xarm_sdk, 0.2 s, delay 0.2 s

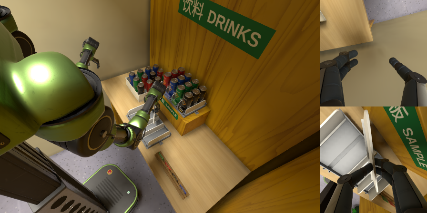R 574 -35 141, 20 -15 -97, 59 -77 24, 0, tips 0 -8 143, 12 6 145, -12 6 146. L 516 601 212, 19 18 -97, -82 58 -5, 72, tips 0 45 146, 12 -44 146, -12 -44 147. Base. Camera 45 -471 1010, 52 38 -77, 65 -76 6
right.set_servo_cartesian([573.9, -35.2, 141.2, 166.1, -3.8, 38.3])
right.set_gripper_position(0)
right.move_thumb(0.0, -7.8, 143.1)
right.move_index(11.5, 5.8, 145.5)
right.move_middle(-11.5, 6.3, 145.7)
left.set_servo_cartesian([515.8, 601.3, 211.7, -177.0, 14.7, -124.4])
left.set_gripper_position(488)
left.move_thumb(0.0, 45.4, 145.7)
left.move_index(11.5, -44.2, 146.4)
left.move_middle(-11.5, -44.2, 146.6)
base.move(0.0, 0.0, 0.0)

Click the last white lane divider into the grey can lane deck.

right.set_servo_cartesian([531.3, 3.2, 141.3, 169.4, -1.5, 5.1])
right.move_thumb(0.0, 27.8, 116.3)
right.move_index(11.5, -24.3, 125.5)
right.move_middle(-11.5, -25.0, 125.5)
left.set_servo_cartesian([515.3, 601.5, 211.7, -177.0, 14.8, -124.4])
left.set_gripper_position(489)
left.move_thumb(0.0, 45.2, 145.5)
left.move_index(11.5, -44.2, 146.3)
left.move_middle(-11.5, -44.1, 146.3)
base.move(-0.2, 0.0, 0.0)
